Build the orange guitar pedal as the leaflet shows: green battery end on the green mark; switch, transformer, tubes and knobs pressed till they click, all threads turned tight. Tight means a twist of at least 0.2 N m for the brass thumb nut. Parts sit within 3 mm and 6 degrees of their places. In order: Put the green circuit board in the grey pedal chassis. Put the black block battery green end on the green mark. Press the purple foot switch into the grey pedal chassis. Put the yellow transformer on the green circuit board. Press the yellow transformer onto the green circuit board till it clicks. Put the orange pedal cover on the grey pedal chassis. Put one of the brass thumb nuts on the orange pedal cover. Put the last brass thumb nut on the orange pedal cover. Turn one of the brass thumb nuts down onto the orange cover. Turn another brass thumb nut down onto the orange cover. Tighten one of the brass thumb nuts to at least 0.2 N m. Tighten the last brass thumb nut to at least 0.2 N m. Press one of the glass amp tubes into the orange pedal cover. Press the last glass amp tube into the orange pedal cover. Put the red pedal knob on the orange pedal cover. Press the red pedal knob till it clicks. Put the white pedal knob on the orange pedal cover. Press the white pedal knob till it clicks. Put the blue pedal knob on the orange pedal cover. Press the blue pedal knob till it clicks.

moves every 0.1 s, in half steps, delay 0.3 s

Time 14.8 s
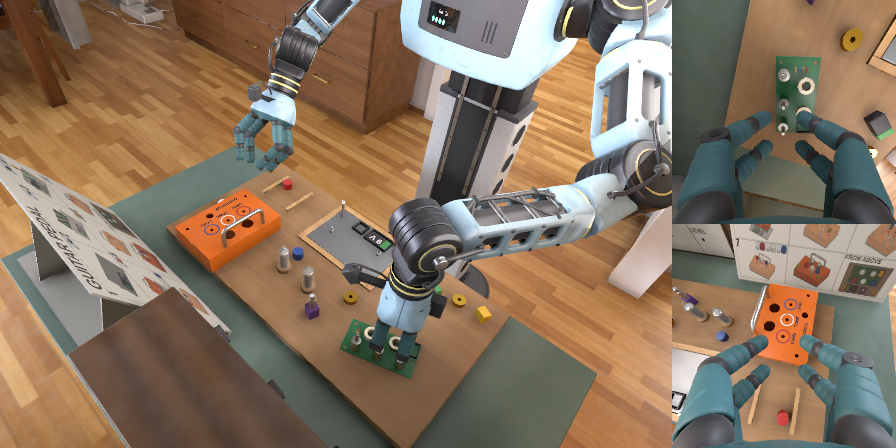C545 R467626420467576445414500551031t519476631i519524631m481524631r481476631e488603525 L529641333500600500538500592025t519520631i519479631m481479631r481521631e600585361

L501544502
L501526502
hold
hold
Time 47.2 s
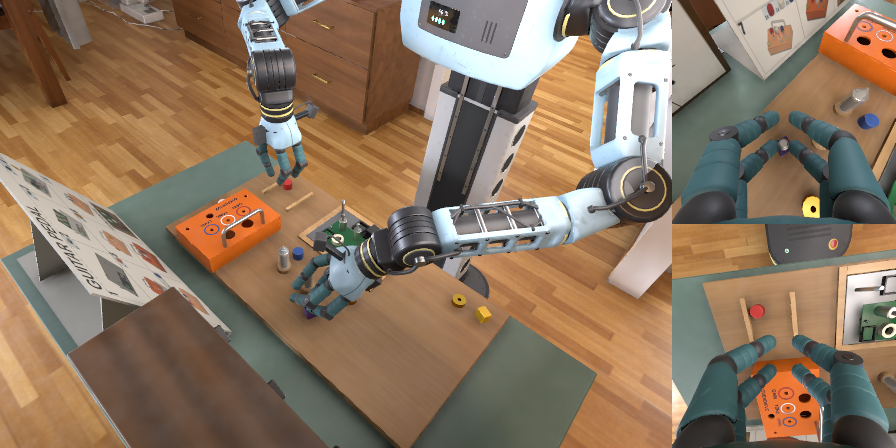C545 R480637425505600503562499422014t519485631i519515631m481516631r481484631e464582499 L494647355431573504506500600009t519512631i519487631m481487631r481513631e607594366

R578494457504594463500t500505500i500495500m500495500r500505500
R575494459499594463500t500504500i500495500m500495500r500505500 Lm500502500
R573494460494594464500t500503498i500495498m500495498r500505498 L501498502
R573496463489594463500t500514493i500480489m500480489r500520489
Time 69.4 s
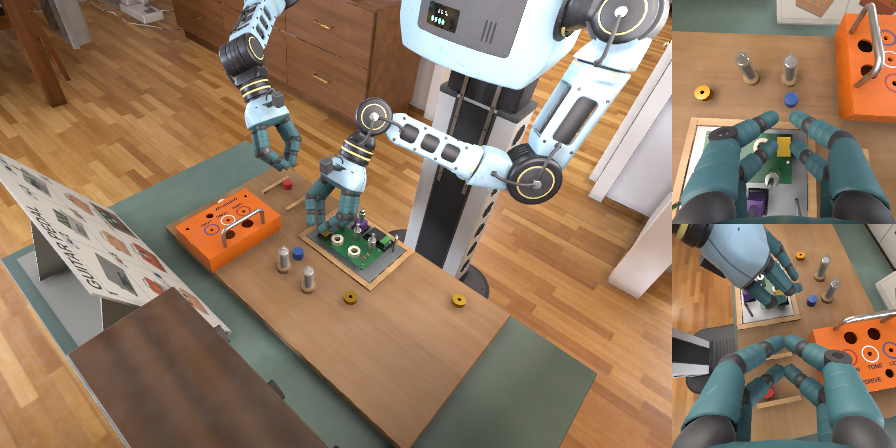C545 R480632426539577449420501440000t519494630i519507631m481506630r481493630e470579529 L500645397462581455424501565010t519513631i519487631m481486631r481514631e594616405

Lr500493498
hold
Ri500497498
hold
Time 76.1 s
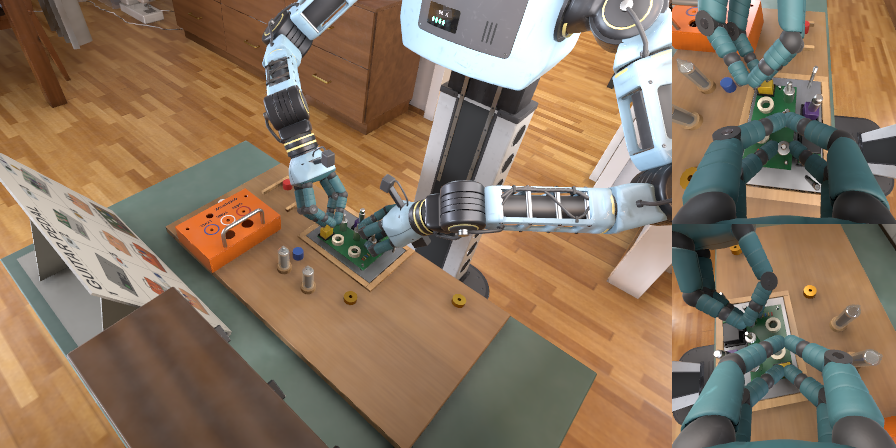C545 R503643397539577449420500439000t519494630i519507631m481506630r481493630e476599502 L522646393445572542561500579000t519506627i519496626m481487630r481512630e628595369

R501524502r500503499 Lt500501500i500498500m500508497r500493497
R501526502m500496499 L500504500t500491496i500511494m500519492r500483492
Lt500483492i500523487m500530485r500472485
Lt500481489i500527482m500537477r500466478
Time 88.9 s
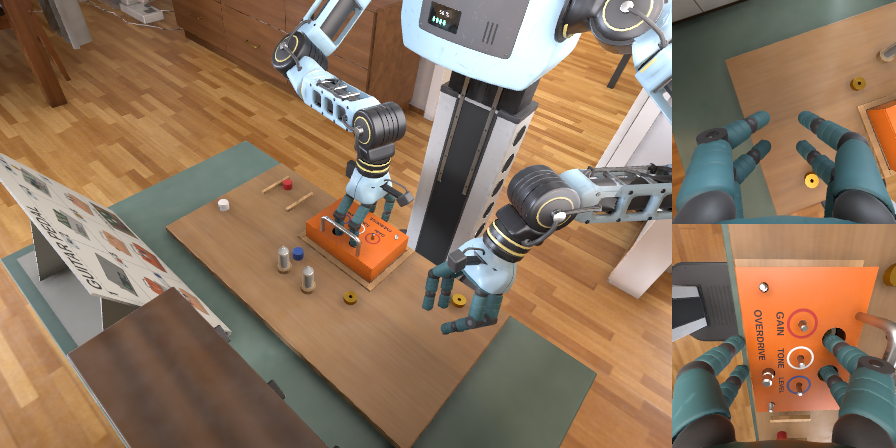C545 R520648401498600498433497426081t519451631i519549631m481549631r481451631e485598469 L548635341462591481455500589029t519522631i519478631m481477631r481522631e644579365

R405432551502458499500t500512500r500512500 L370534574e371570517
R380458564503446498500t500512500i500488500m500488500r500512500 L376532572e376556521
R367478571503440498500t500512500i500488500m500488500r500512500 L388530565e388540522
R363490575503436498500t500510500i500488500m500488500r500512500 L411522552
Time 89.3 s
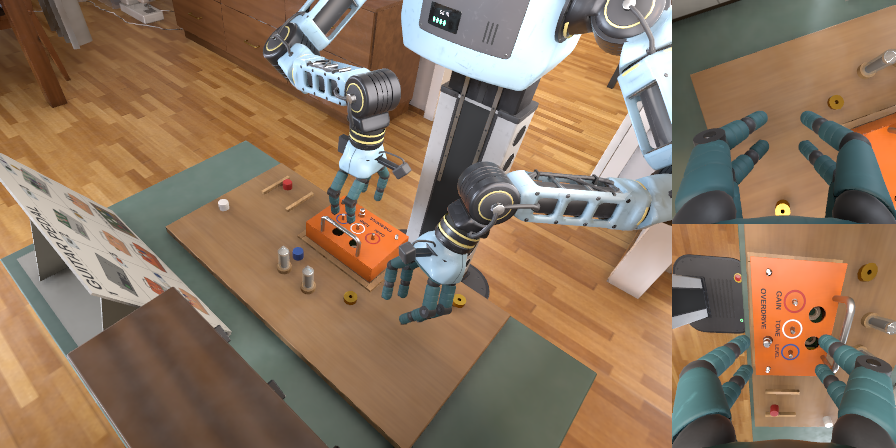C545 R516635403498600497437497422070t519457631i519544631m481544631r481456631e481594470 L534640348463591481455500589034t519525631i519475631m481475631r481525631e631590366

R361496576502436499500t500503499i500495499m500495499r500505499 L436516538
R361498576503436500500t500503500i500496500m500496500r500504500 L463510524
R363502572503438500500t500503499i500496499m500496499r500504499
R378512565503444500500t500507499i500491499m500491499r500509499
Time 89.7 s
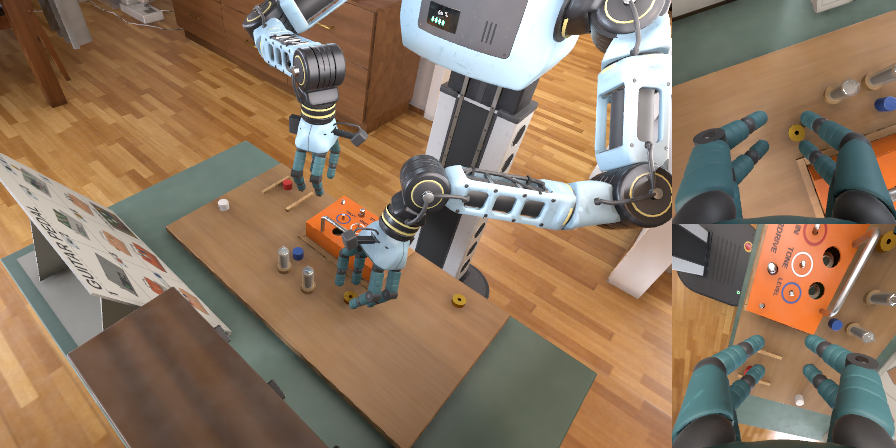C545 R493630414501600498469498405038t519473631i519528631m481528631r481472631e470588484 L514646359463591481454500589034t519525631i519475631m481475631r481525631e612598369

R395522554503454500500t500501500i500498500m500498500r500502500
R428534538503468500500t500498501i500501501m500501501r500499501
R462538522
R485530510
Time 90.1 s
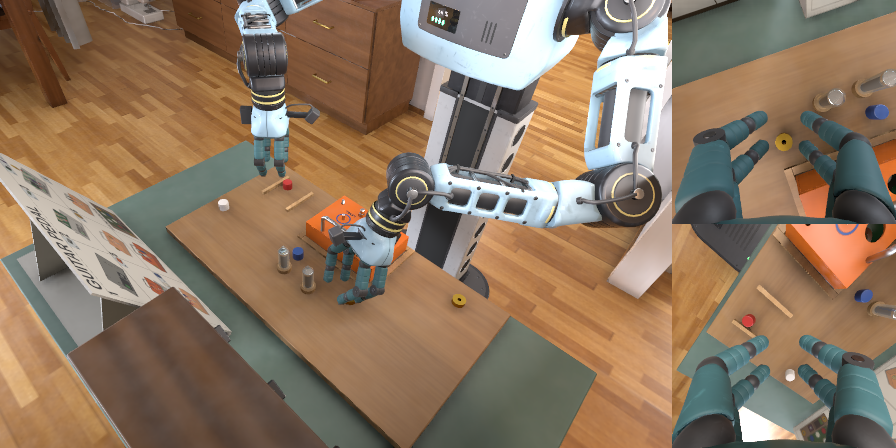C545 R474631424502600499498499400031t519477630i519524630m481524630r481476630e464581500 L510647361463591480455501589034t519525631i519475631m481475631r481525631e608599370

hold
Ri500501500m500501500
R501500502
hold
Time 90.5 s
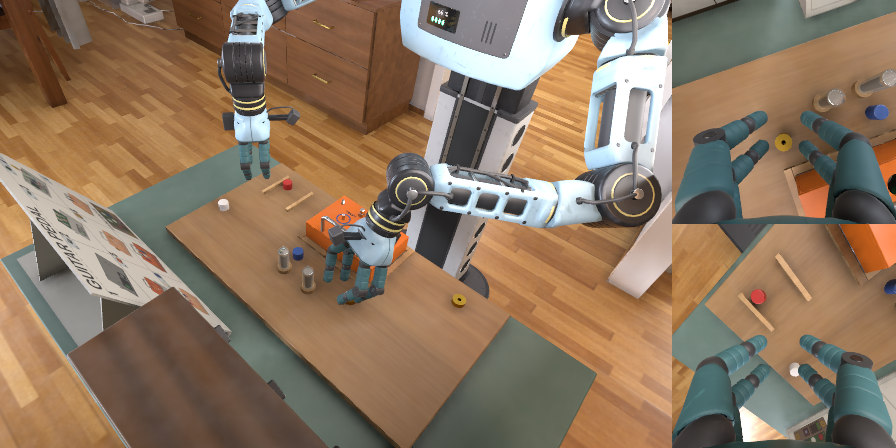C545 R465637428502600500512500401033t519475631i519524631m481524631r481475631e463580505 L510647361462591480455500589034t519525631i519475631m481475631r481525631e608599370

hold
L503516500
L503532500
L504540502
L503538500
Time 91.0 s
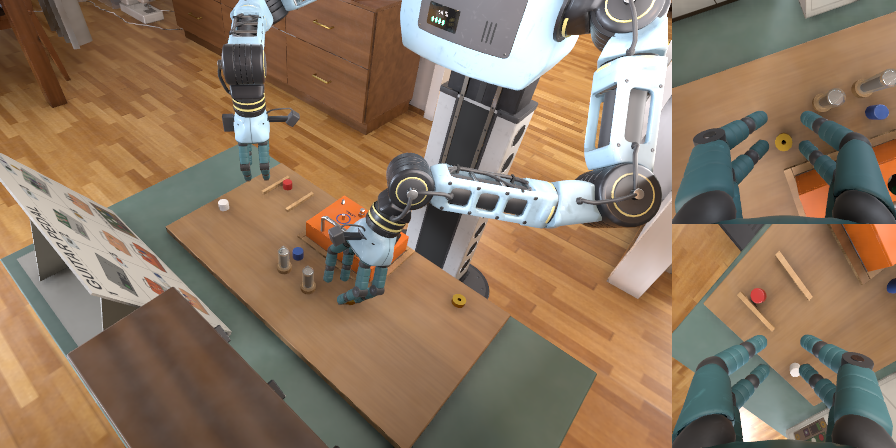C545 R465637428502600500512500401034t519475631i519525631m481525631r481475631e463580505 L510647361462591480455500589034t519525631i519475631m481475631r481525631e608599370

L503526500
hold
hold
Lt500495500i500504500m500505500r500495500
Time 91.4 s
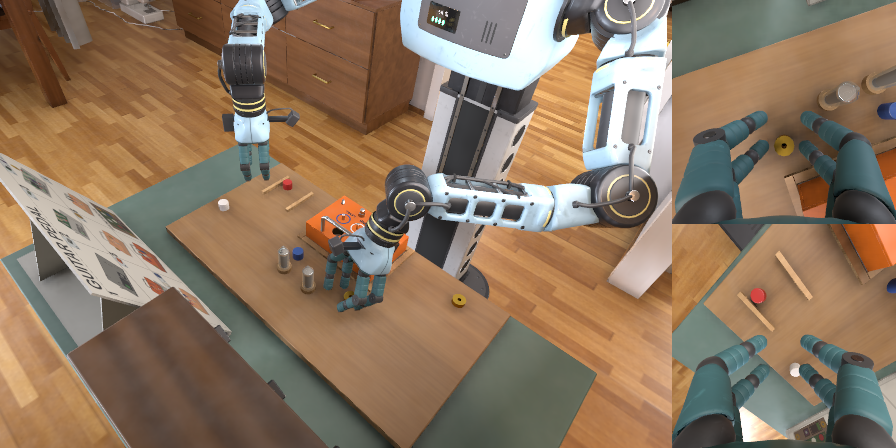C545 R465637428502600500512500401034t519475631i519525631m481525631r481475631e463580505 L510653361462591480455500589034t519525631i519475631m481475631r481525631e608600372

hold
Lt500495500i500504500m500505500r500495500
Lt500496500i500504500m500505500r500495500
Li500504500
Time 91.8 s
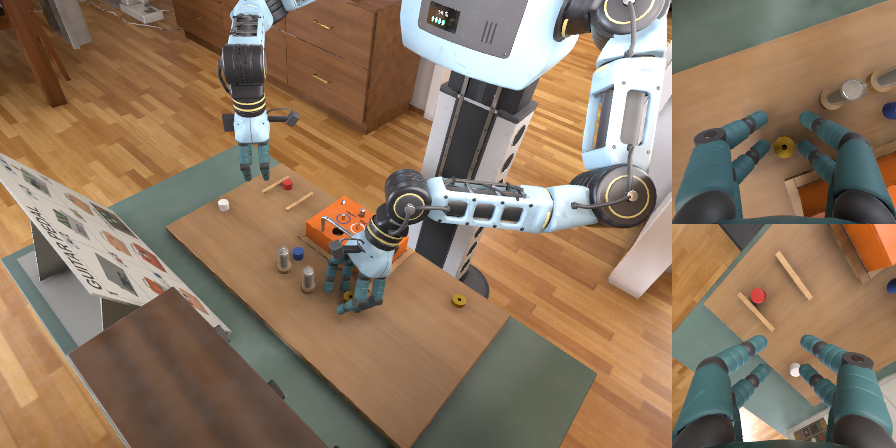C545 R465637428502600500512500401034t519475631i519525631m481525631r481475631e463580505 L511654361462591480455500589029t519522631i519477631m481477631r481523631e608601372

Lt500492497i500511497m500512496r500489496
Lt500485494i500521491m500523490r500478490
Lt500502501i500499501m500501500r500499500
Lt500507503i500493503
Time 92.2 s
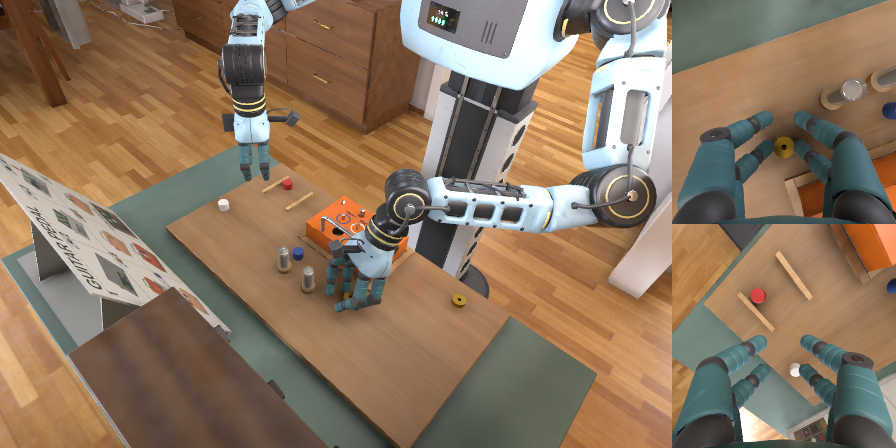C545 R465637428502600500512500401034t519475631i519525631m481525631r481475631e463580505 L511654361462591480455500589020t519517631i519482631m481482631r481519631e608601372

hold
hold
L501478502t500501500r500498500
L501454502
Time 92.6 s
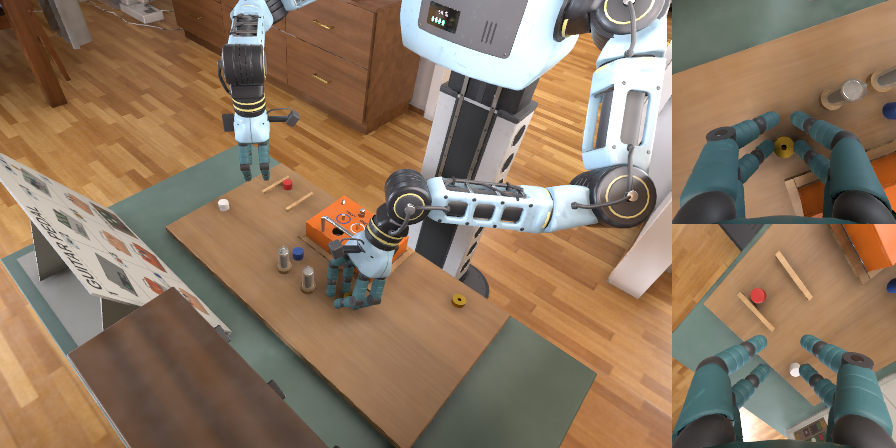C545 R465637428502600500512500401034t519475631i519525631m481525631r481475631e463580505 L511654361462591480455500589014t519516631i519486630m481482631r481519631e608601372

L501430502m500502499r500497500
L502416503
L502402509r500497499e490474477
L499392521500502500500m500503499r500497499
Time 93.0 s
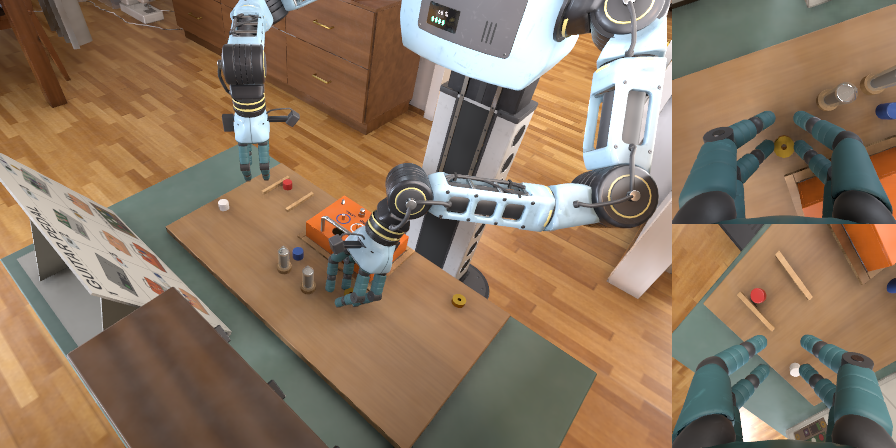C545 R465637428502600500512500401034t519475631i519525631m481525631r481475631e463580505 L510650361462590480455500589018t519517631i519483631m481482632r481519632e608600372

L498398555500510500500r500496499
L494412593502518499500
L492440626500524500500m500504499
L491468647499526498500
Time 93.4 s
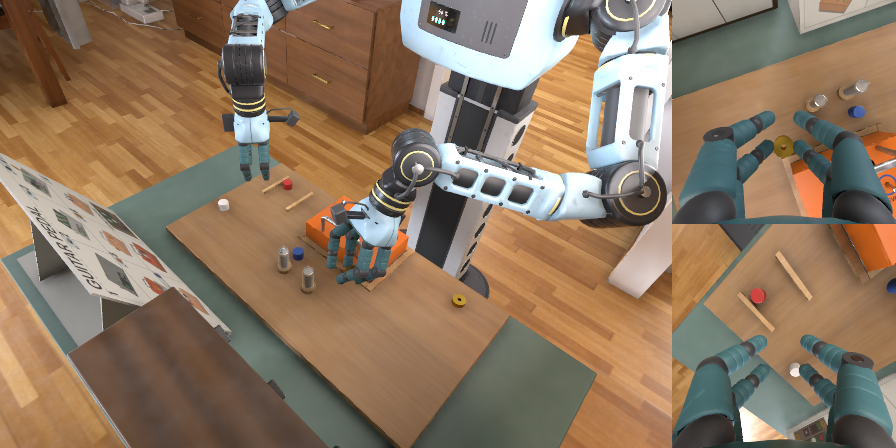C545 R465637428502600500512500401034t519475631i519525631m481525631r481475631e463580505 L510634363462590480455500589018t519517631i519483631m481481631r481518632e607597368

L491486657499528498500r500496499e450516527
L491496660500530500500
L492508659500530500500m500505499r500496498
L493522650500528500500
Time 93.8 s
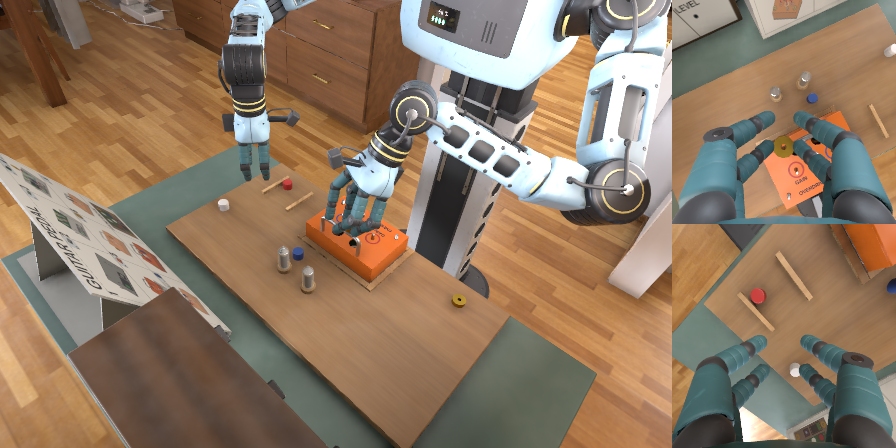C545 R465637428502600500512500401034t519475631i519525631m481525631r481475631e463580505 L508625382460590485467501594018t519517631i519483631m481482631r481518632e602597369

L497546619500522500500
L498564585503516500500
L501568547503510500500e505518519
Re497494500 L502558522
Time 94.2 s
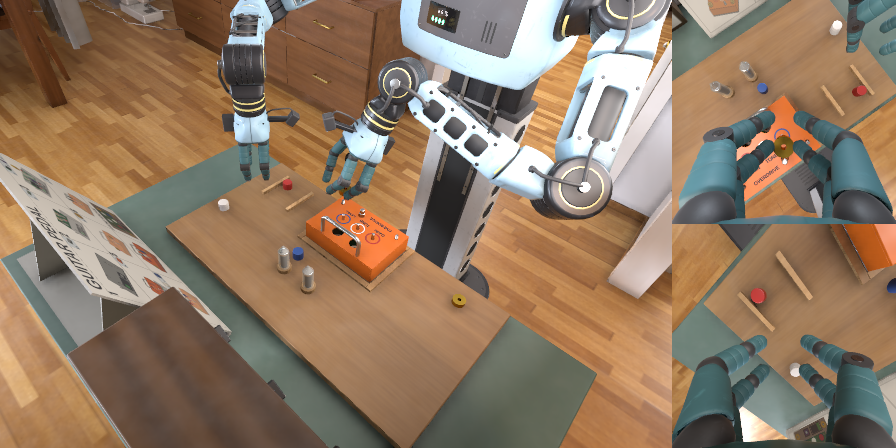C545 R465637428502600500512500401034t519475631i519525631m481525631r481475631e463580505 L507627404458590490480502598018t519517631i519483631m481482631r481518631e594600375

L503538508m500505498r500495499
hold
hold
Lm500505498
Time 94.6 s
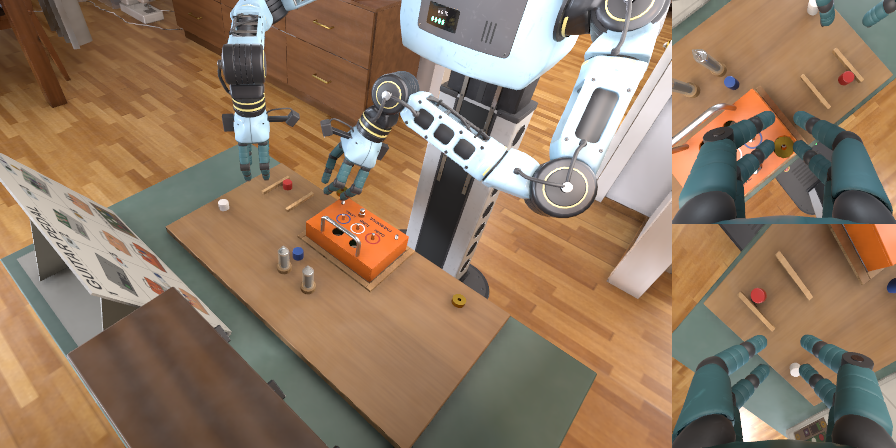C545 R465637428502600500512500401034t519475631i519525631m481525631r481475631e463580505 L506637415458591493487501599018t519517631i519483631m481482631r481518631e593604380

hold
Lr500494498
hold
Lm500506499
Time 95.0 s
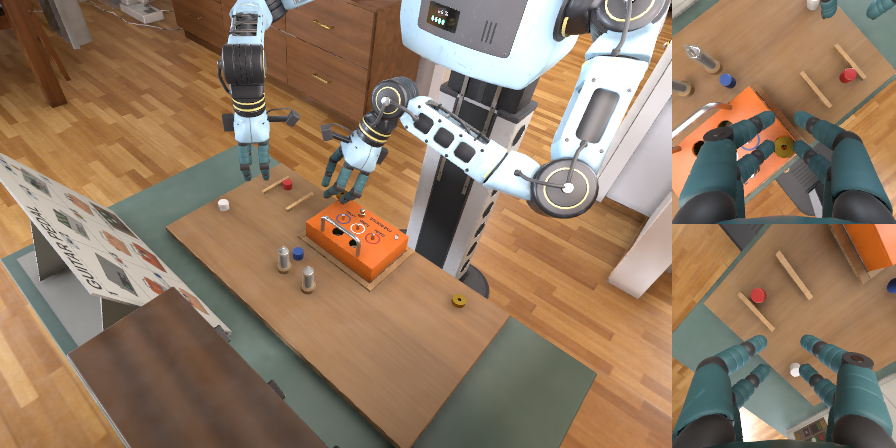C545 R465637429502600500512500401034t519475631i519525631m481525631r481475631e463579505 L506639415458590494487501599018t519517631i519483631m481482631r481518631e593604380

hold
hold
hold
Lr500494498
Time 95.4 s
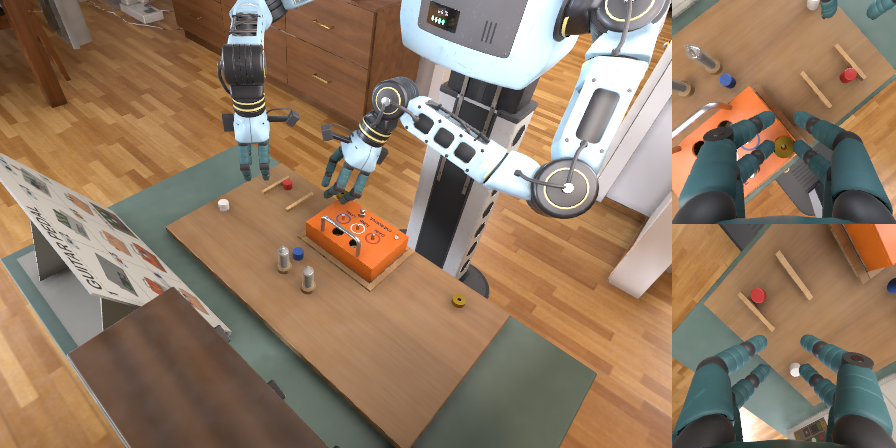C545 R465637428502600500512500401034t519475631i519525631m481525631r481475631e463579505 L506639415458590494487501599018t519517631i519483631m481482631r481518631e594604380

L503498498
hold
Lr500493498
hold
L503500500m500507498
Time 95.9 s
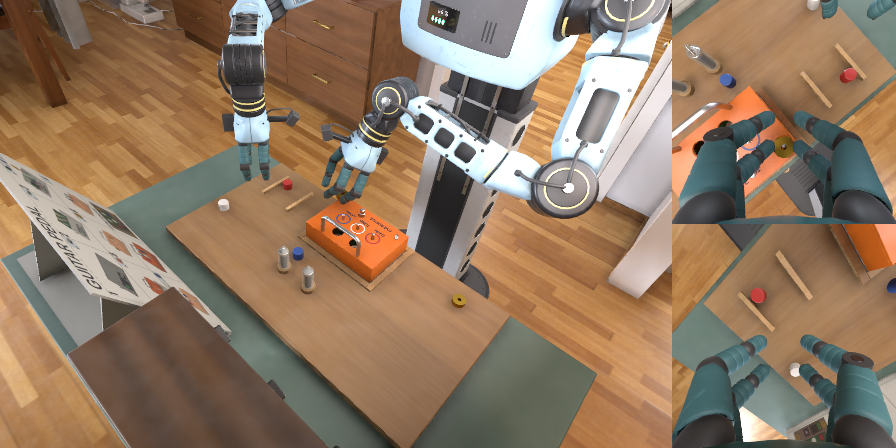C545 R465637428502600500512500401034t519475631i519525631m481525631r481475631e463579505 L506639415458590494487501599018t519517631i519483631m481482631r481518631e594604380

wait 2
Lm500507497
L506500501497500500500
L506502501
L506506501
L503510500
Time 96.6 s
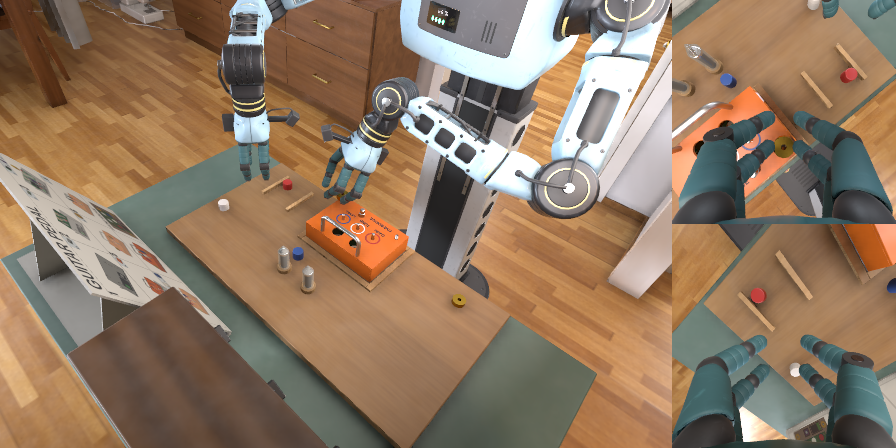C545 R465637428502600500512500401034t519475631i519525631m481525631r481475631e463579505 L506639415458590494487501599018t519517631i519483631m481482631r481518631e594604380

L503514500m500507498
L503512500
hold
hold
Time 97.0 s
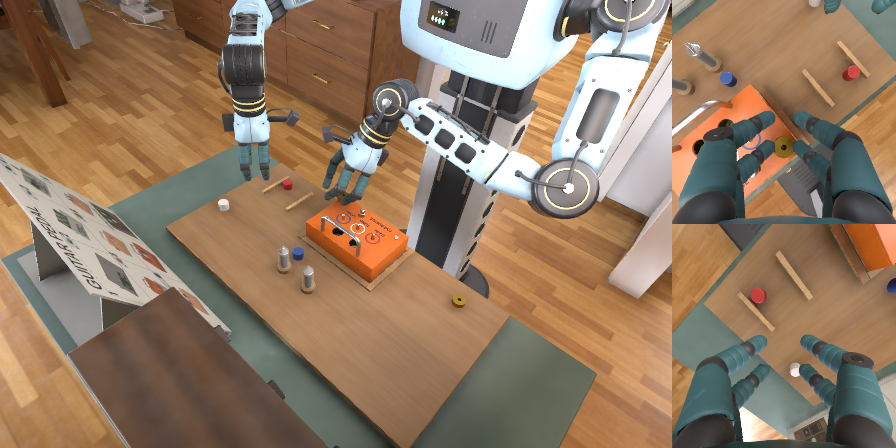C545 R465637428502600500512500401034t519475631i519525631m481525631r481475631e463579505 L506640415458591493487502599018t519517631i519483631m481482631r481518631e594604380

hold
Lr500492498
Lm500508498
Lt500508500i500492500m500499499r500501499
Lm500497499r500503499
Lm500496499r500504499
Lt500502500m500496500r500504500
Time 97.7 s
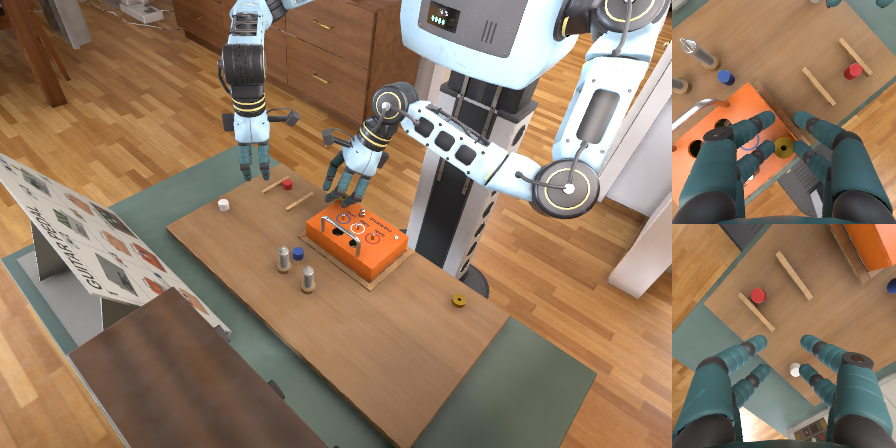C545 R465637429502600500512500401034t519475631i519525631m481525631r481475631e463579505 L507642415458591493487502599018t519517631i519483631m481482631r481518631e594605380

Lm500495501r500504501
Lr500503501
hold
hold
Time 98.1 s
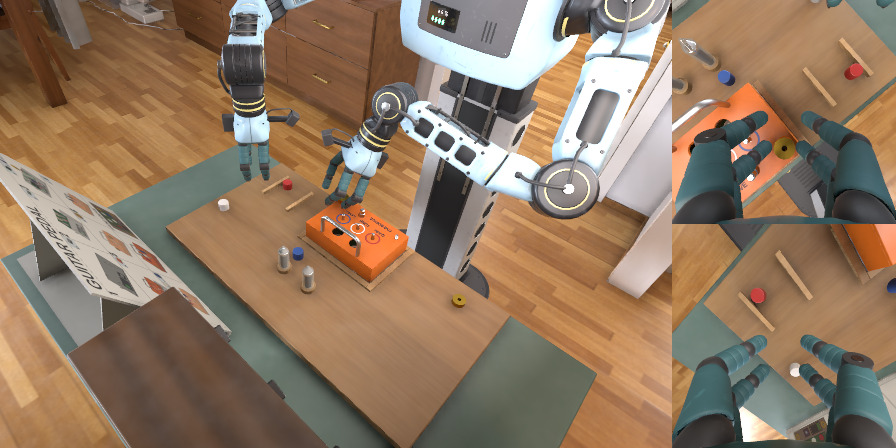C545 R465637428502600500512500401034t519475631i519525631m481525631r481475631e463579505 L506642415458591493487502599034t519525631i519475631m481478630r481523631e594605380

R511498501500480500500 L511482491502508499500r500501500
R521498501500456500500 L524470479502518496500
R537498502499424498500 L551468452500538490500
R547498501500398497500 L577476427500558484500
R551498501502380499500 L598488408498574481500e593436417
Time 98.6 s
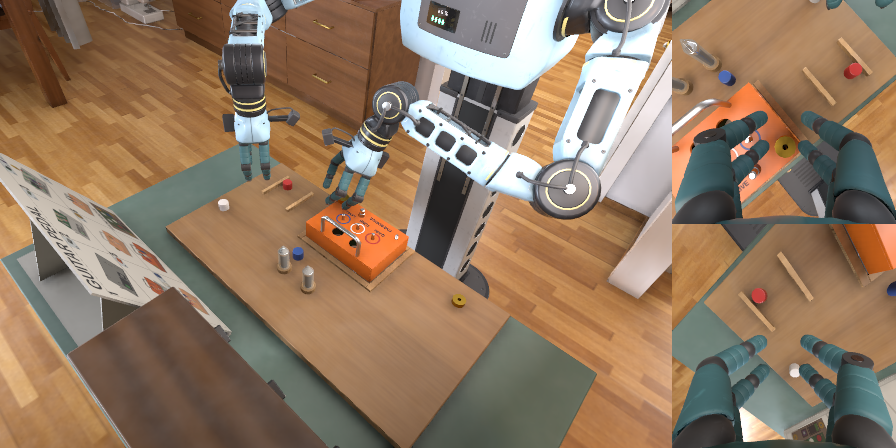C545 R465637429502600500517500401034t519475631i519525631m481525631r481475631e463579505 L507641414458591494489502599034t519525631i519475631m481475631r481524631e595605380

R552498498502372499500 L609494399497582480500e602426423
R550498496502368499500 L614498396494586479500e601422434
R551498493503366498500 L617498396493588478500
R548498490504366499500 L619498396491588479500
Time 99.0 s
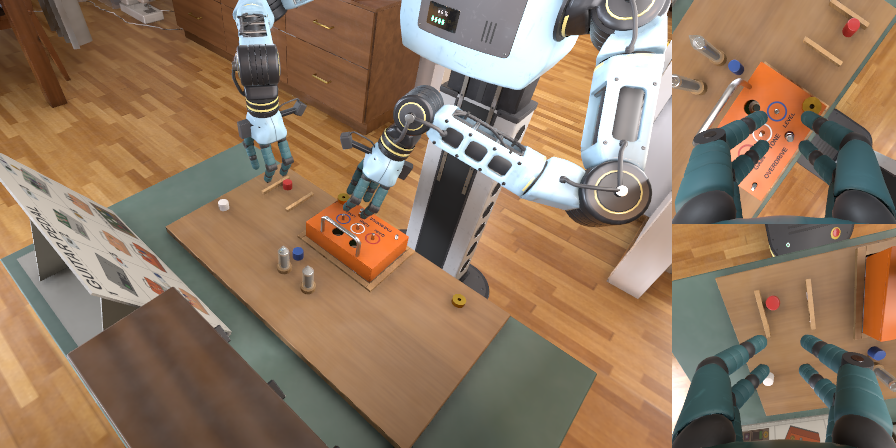C545 R472637429502600502566500425034t519475631i519525631m481525631r481475631e463579504 L519637403466594505521502598034t519525631i519475631m481475631r481525631e605599370

R547498486503366500500 L621500395488588481500
R546498481503366500500 L622504397486586483500
R547498479503366500500 L621510398485584484500
R548498477503366500500e500490454 L608526411485574487500
